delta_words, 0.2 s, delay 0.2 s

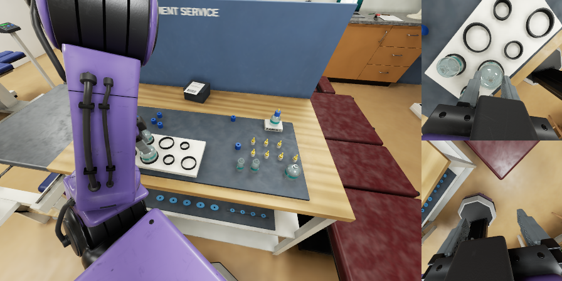R 457 358 -10, 0 100 0, 71 0 -71, 94. L -239 467 401, 19 98 8, 38 0 -93, 40. Base. Head 41 48. Camera 570, 0 74 67, 100 0 0

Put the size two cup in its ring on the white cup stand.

R right 0 L left 16 up 32 away 3 ccw 6 tipleft 1 B500500500
